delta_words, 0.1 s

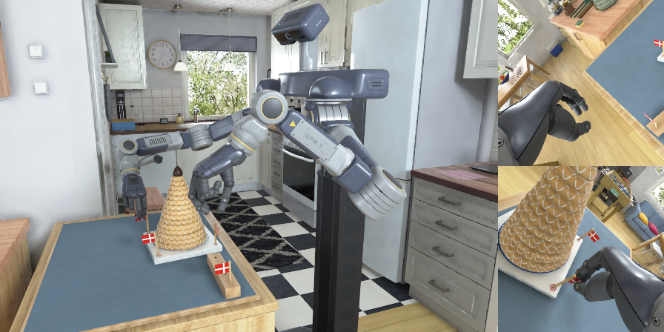R -371 439 1178, 0 100 1, 41 1 -91, 0, tips 15 41 124, 22 52 125, 6 52 125, -10 43 56, -22 42 51. L -76 255 733, 0 100 0, 99 0 13, 17, tips 15 -31 125, 24 -63 125, 6 -63 126, -10 -40 66, -21 -39 59. Base. Camera 547, 0 22 97, 100 1 0

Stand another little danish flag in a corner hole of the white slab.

R down 4 away 3 tipnear 3 ccw 1t502518493i498489495m499491495r500500500l500500500 L right 0 close 1t500500500i500501500m500500500r500500500l500500500 B500500500
